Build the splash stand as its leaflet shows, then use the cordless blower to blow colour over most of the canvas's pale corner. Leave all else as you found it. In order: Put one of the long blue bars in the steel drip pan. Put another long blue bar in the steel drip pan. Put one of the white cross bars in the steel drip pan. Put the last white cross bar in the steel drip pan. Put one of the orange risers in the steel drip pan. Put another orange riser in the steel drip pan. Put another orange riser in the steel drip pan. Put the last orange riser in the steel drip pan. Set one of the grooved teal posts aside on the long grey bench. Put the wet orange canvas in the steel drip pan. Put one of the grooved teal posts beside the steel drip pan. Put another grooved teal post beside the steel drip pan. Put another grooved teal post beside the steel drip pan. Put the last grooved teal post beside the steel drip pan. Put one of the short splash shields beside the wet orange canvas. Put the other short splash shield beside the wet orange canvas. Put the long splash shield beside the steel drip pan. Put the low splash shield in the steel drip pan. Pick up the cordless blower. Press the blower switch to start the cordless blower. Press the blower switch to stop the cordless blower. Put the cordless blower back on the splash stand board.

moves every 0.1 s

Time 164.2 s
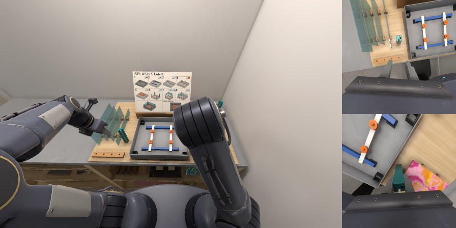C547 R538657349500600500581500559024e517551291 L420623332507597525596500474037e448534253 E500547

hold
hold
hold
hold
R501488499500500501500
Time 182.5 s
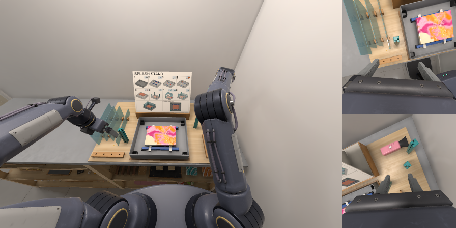C547 R575629398509596527595500470050e535561314 L421623333508597524595500469110e420540245 E500547

R531508519505482499500 L496498496501495500500
R530510519505482500500 L499499498
R528511518505482500500
R526511517504482500500e530516514
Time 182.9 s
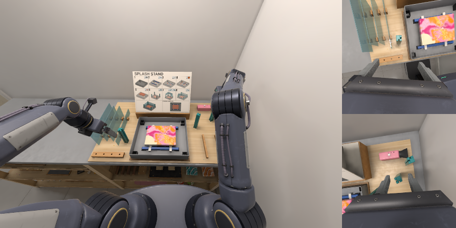C547 R587633407501594534600501496050e549564319 L420623332507597525596500473110e420541243 E500547

R524512515504483500500
R522512514504484500500
R520510512504487500500
R514507509503491500500
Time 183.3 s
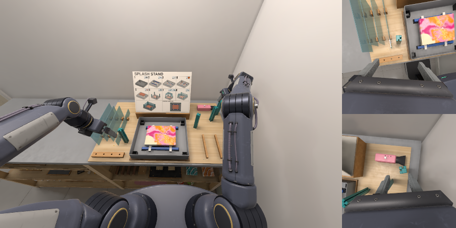C547 R596638412493592538599500517050e561572324 L420623332507597525596500473110e419541243 E500547

R507504504502495500500
hold
hold
hold
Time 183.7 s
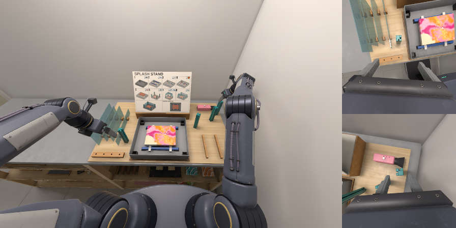C547 R599640414491591540597500523050e564574325 L420623332507597525596500473110e419541243 E500547

hold
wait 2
R501500499 L501500499
hold
hold
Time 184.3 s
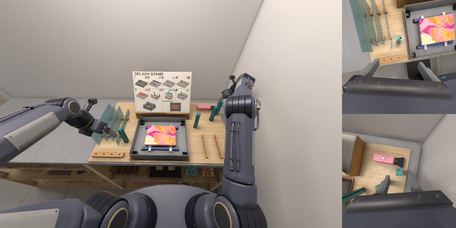C547 R599640414491591540597500523050e564574325 L420623332507597525596500473110e419541243 E500547

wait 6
R500508503500502500500
R499518507500503500500
R498525510
R499523510500501500500
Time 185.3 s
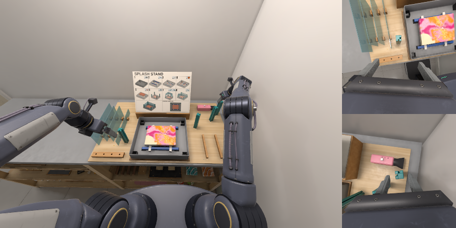C547 R599646417492592540598500520050e564578327 L420623332507597525596500473110e420541243 E500547

R499519508
R499514506 L500499498
R499512504
R499511504500500500460
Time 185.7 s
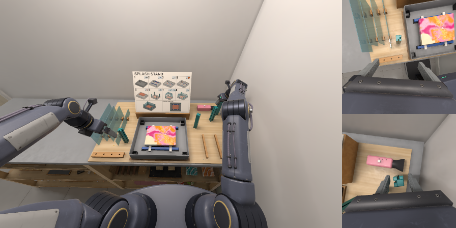C547 R598653420492592539598500520050e565584330 L420623332507597525596500473110e419541243 E500547

R499507502500500500460
R500503500500500500460
hold
R500499499500500500460
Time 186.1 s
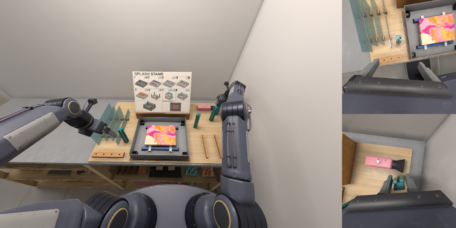C547 R598656421492592539598500520029e566586331 L420623332507597525596500473110e419541243 E500547

R500499499500500500471
hold
hold
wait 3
R501488494
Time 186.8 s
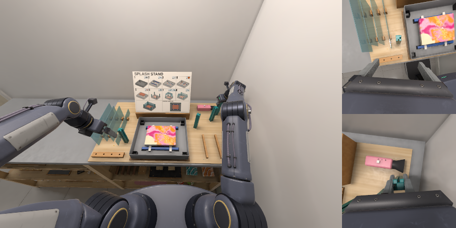C547 R598656421492592539598500520024e566586331 L420623332507597525596500473110e419541243 E500547

R502475489
R503461483e494474488
R503454479e494470485
R504448477e496468482
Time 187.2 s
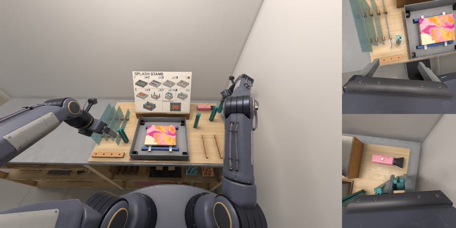C547 R599642415492592539598500520024e564575326 L420623332507597525596500473110e419541243 E500547

R504448477e498470480
R503448475e497471478
R499452472500499500500e495471476
R492457466500495500500e493467471
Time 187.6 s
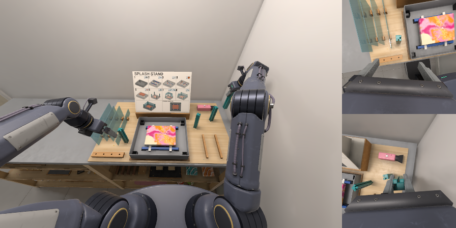C547 R600618403492591540598500521024e562562316 L420623332507597525596500473110e419541243 E500547

R483465460500490500500e491465465
R474477456500486500500e490465461
R466487454500483500500
R462494457499482500500
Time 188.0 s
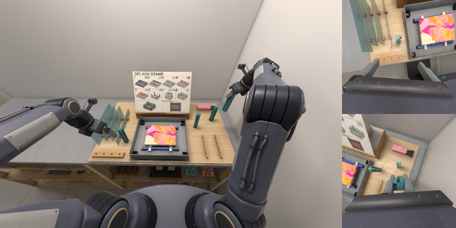C547 R588610386484591537591500541024e558547299 L420623332507597525596500473110e420541243 E500547

R460497460499481500500
R460500465499480500500
R460502470500480500500
R459504477500480500500e498493481
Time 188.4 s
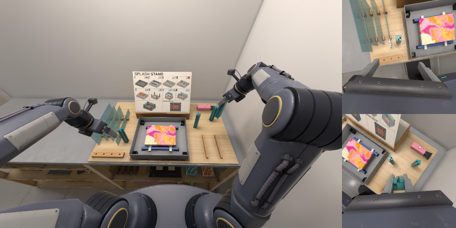C547 R571611372474591531576499565024e558539284 L420623332507597525596500473110e420541243 E500547

R459505482500481500500
R459507489499481500500
R460509494499480500500
R462512501500481501500
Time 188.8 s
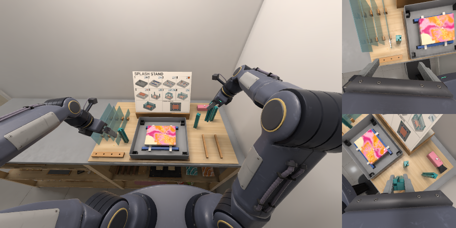C547 R554614369467592522555500584024e557539282 L420623332507597525596500473110e420541243 E500547

R462513507500481501500
R461516514500480500500e482511528
R461518519500481500500e480516534
R462520525501481500500e481521538
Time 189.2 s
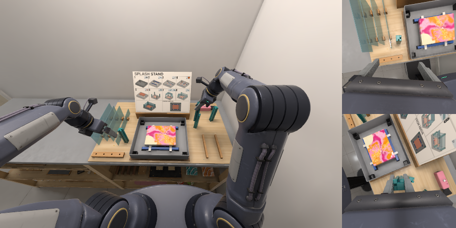C547 R538622376462592511529501596024e550543293 L420623332507597525596500473110e420541243 E500547

R463521530501481500500
R467521532500482500500 L501499499
R471523530500484501500
R479525522501489501500
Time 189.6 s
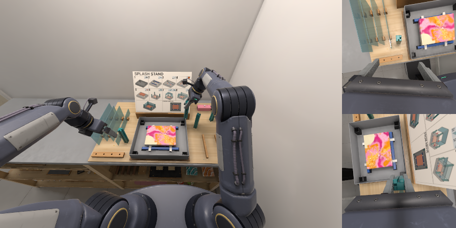C547 R525630387460592502506501600024e544556311 L420623332507597525596500473110e420541243 E500547

R489525512
R495522505501499500500
R499518501
R501516499
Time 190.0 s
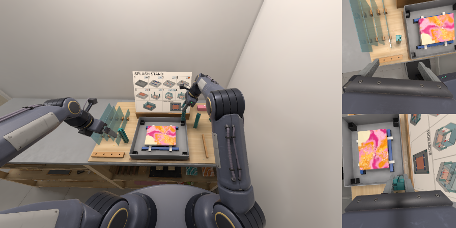C547 R522641391460592501502500600024e543562316 L420623332507597525596500473110e420541243 E500547

R501514499e496506504
R501508499
hold
hold
R501499498
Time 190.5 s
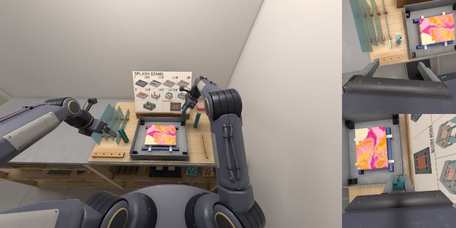C547 R522644391460592501502500600024e542563317 L420623332507597525596500473110e420541243 E500547

hold
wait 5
R501505500
R501512500
R501514500
